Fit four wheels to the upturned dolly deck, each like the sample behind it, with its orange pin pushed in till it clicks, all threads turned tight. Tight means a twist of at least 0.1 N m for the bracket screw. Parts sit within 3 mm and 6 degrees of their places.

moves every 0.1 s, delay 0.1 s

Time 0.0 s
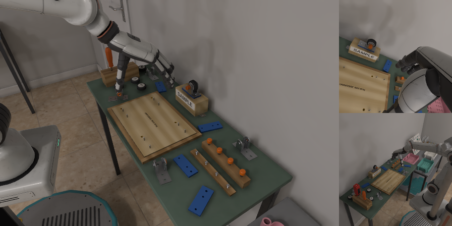C539 R477600416501600500597499525136t521485675i530648677m506649678r482650673l460647646e350519370

hold
R500499499 B503496505
B511488519
B521477537
B530468551
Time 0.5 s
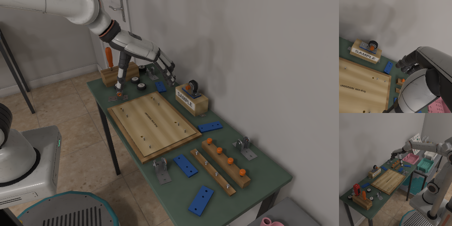C539 R479599419501600500596499529136t521484675i530648677m506649678r482650673l460647646e352519368

B535463559
B536462561
B532465556
R499500500 B525472545
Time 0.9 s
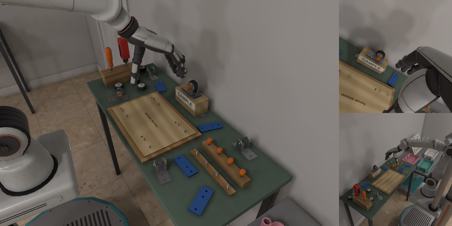C539 R488600429501600500589499546136t521484675i530648677m506649678r482650673l460647646e371519358

B516483529
B507493513
hold
hold
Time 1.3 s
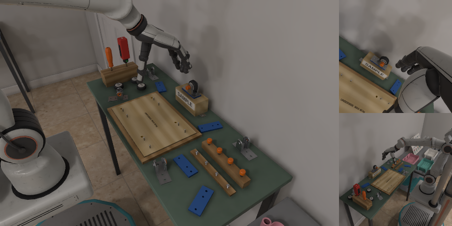C539 R491600435500600500585500552136t521484675i530648677m506649678r482650673l460647646e382519354

hold
hold
hold
R500504499e500505500
R500512499e500513500
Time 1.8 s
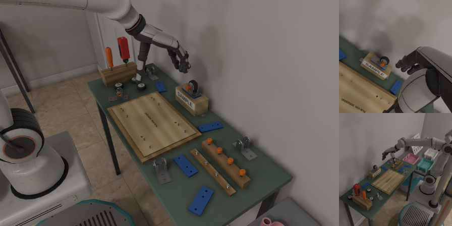C539 R490600435501600500585499552136t521484675i530648677m506649678r482650673l460647646e381519354

R500520500e500519500
R500525500e501521500
R500524499e501520500
R500521499e500520500
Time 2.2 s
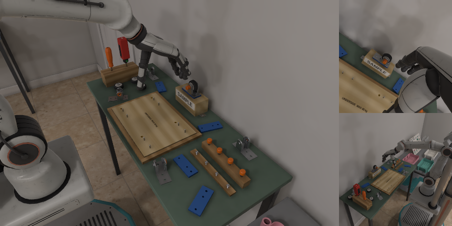C539 R490608435501600500585499552136t521484675i530648677m506649678r482650673l460647646e382526354

R500519499e500520500
R499520499e500521500
R499519500e500521500
R500514500e499520499
